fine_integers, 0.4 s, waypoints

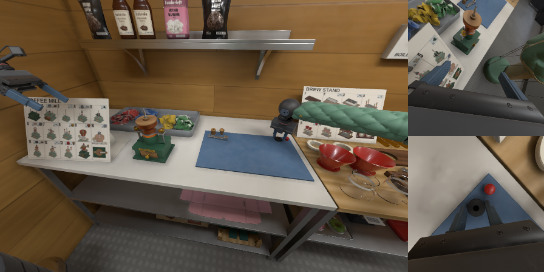R 866 -264 25, 23 -13 -97, -50 -87 0, 40. L 471 635 311, 19 -67 -72, -89 -42 15, 110. Camera 144 22 487, 80 18 -58, 22 -98 0
86581,-26444,2451,29503,-7862,3891,4018,47060,63483,31135,21646,-12850,7315,11000

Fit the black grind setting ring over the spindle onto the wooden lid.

86478,-26130,3410,29433,-7806,3877,2772,47042,63522,31117,21655,-12842,7321,11000
